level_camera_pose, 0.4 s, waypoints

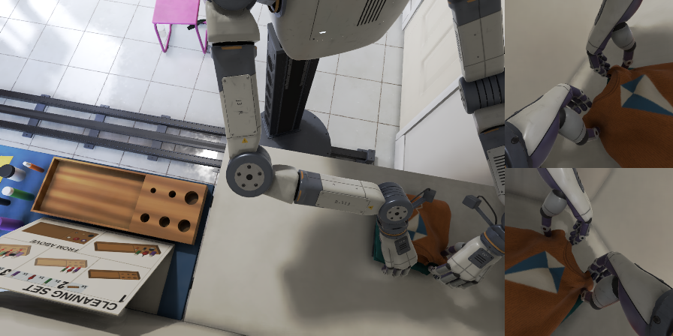R 356 829 19, 4 100 -8, 41 -9 -91, 24, tips 16 31 122, 21 70 125, 4 71 124, -12 70 122, -27 72 109. L 481 828 -3, -6 100 -7, 67 9 73, 42, tips 15 -18 124, 21 -74 125, 4 -75 125, -12 -75 122, -28 -77 109. Base. Camera 893, -2 95 30, 100 2 0
R589707255504600492541491409024t500500500i500500500m500500500r500500500l500500500 L620707249494600493567509573042t500500500i500500500m500500500r500500500l500500500 B500500500

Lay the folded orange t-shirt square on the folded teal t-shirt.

R589707254504600492541491409027t500496501m500498500r500494500l500494500 L620707248494600493567509573040t500499500i500499500
